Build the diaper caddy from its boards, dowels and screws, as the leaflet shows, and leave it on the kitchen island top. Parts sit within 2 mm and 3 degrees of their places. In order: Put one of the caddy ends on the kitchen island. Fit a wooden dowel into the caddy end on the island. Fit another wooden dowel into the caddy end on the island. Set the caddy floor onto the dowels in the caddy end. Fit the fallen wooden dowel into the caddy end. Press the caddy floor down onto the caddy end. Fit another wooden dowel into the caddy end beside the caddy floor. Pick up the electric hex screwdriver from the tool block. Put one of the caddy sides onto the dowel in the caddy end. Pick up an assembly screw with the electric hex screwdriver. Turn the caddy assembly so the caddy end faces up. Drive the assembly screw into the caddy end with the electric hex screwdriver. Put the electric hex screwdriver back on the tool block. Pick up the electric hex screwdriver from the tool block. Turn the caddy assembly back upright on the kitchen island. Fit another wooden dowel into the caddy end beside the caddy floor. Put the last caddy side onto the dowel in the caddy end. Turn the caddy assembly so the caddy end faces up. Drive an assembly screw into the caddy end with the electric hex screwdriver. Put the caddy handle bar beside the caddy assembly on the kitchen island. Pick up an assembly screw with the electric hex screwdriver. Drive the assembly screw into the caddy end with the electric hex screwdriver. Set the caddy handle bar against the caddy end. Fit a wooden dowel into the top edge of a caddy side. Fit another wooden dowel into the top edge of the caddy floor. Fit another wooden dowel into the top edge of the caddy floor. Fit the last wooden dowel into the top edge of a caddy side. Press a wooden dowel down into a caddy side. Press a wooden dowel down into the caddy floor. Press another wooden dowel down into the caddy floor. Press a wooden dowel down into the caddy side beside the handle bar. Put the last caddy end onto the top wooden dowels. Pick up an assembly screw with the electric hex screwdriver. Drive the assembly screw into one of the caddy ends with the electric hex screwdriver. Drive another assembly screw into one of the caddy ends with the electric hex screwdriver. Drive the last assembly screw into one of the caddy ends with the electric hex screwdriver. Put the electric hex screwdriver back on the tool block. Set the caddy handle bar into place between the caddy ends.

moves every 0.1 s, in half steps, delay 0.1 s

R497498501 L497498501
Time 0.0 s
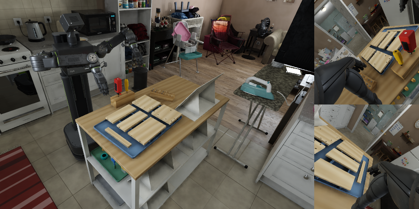C536 R430657498500600500563500422080t513490603i518589604m503590605r489590602l476588586e342616494 L471646592500600500437500578081t513510603i518411604m503410605r489410602l476412586e438613683

R497492501 L497492501
R497478501e502482501 L497478501e503482499
R497462501e502464501 L497462501e501464498
R497448501e500452500 L497448501e501452498
R496450499e500452500 L494448501e503452499
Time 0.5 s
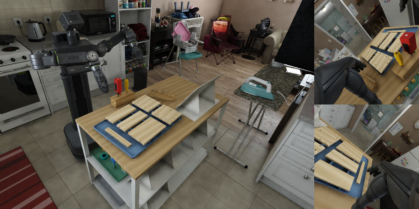C536 R430652498500600500563500422080t513490603i518589604m503590605r489590602l476588586e342612494 L472641592500600500437500578081t513510603i518411604m503410605r489410602l476412586e438608682

R496460499e501460498 L496458502e503458499
R497478501 Le503474499
hold
hold
hold
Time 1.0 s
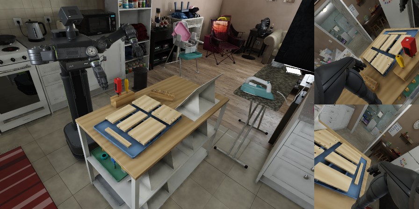C536 R431647498500600500563500422080t513490603i518589604m503590605r489590602l476588586e342606494 L472636592500600500437500578081t513510603i518411604m503410605r489410602l476412586e438603683

hold
L496498499
B500497504
B499491510
B499485517
B498480523
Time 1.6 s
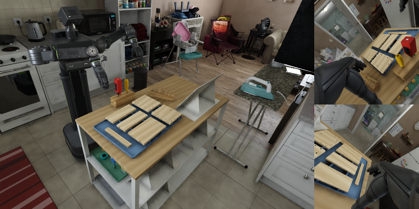C536 R431647499500600500565500424080t513490603i518589604m503590605r489590602l476588586e342606492 L470636594500600500435500576081t513510603i518411604m503410605r489410602l476412586e434603683

B498474530
B498469536
B498464542
B497459548
B497454553
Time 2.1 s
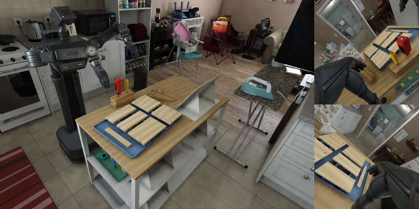C536 R431647502500600500574500433080t513490603i518589604m503590605r489590602l476588586e344606484 L456636601500600500425500567081t513510603i518411604m503410605r489410602l476412586e409603685

B498450558
B498446563
B498442568
B498438572
B498435575
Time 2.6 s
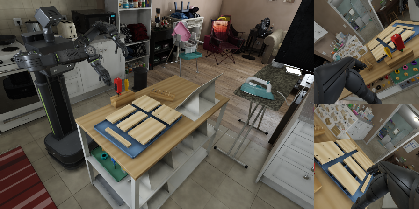C536 R431647508500600500588500452080t513490603i518589604m503590605r489590602l476588586e351606470 L432636610500600500412500547081t513510603i518411604m503410605r489410602l476412586e367603681

B497432579
B498430582
B498428584
B498426585
B498425587
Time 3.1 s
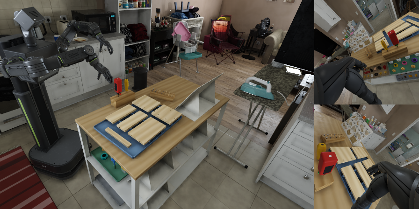C536 R429647514500600500598500481080t513490603i518589604m503590605r489590602l476588586e363606455 L399636613500600500402500519081t513510603i518411604m503410605r489410602l476412586e316603661

B499424588
L493500495 B498422590
B498423589
B498424587
B498425586
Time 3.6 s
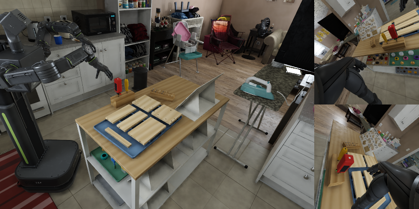C536 R423646520501600500599499513080t513490603i518589604m503590605r489590602l476588586e380605438 L363635604501600500401501487081t513510603i518411604m503410605r489410602l476412586e268601622

B499427585
B500430583
B499431582
B497433578
B497436574
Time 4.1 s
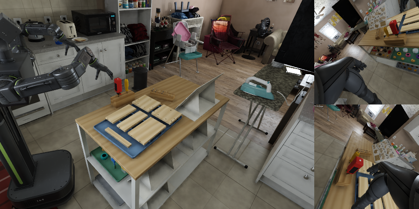C536 R421648524499600500591501541080t513490603i518589604m503590605r489590602l476588586e400604436 L340636587500600499409499458081t513510603i518411604m503410605r489410602l476412586e236602573

L472498502 B497440570
B498444566
L502502497502502504500 B498448561
B498451556
B498456551
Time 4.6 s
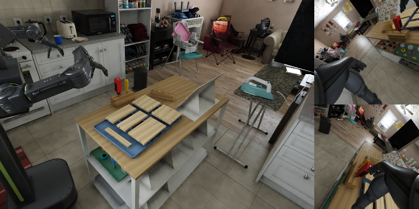C536 R414647527500600500579500562080t513490603i518589604m503590605r489590602l476588586e416604437 L321635569500600499422499438081t513510603i518411604m503410605r489410602l476412586e224602530

L485500494 B498461545
B498466539
B498471533
B498477527
B498482521
